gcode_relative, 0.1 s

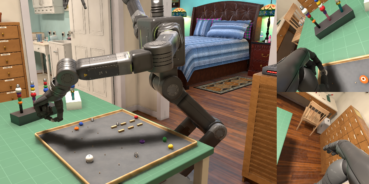R 417 -369 479, 0 0 -100, 100 0 0, 96, tips 15 -12 123, 21 106 124, 4 106 125, -13 107 122, -28 104 102. L 555 420 58, 0 1 -100, -74 68 0, 4, tips 18 -33 107, 18 -59 108, 6 -44 63, -10 -41 57, -22 -41 51. Base. Camera 479 1350 423, -24 -93 -28, -97 26 -1

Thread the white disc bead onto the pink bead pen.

T2 G91 G1 X-4.1 Y-19.8 Z11.0 A0.0 B0.0 C0.0 S0.0
T2 M100 (middle) 0.0 -1.0 -0.8
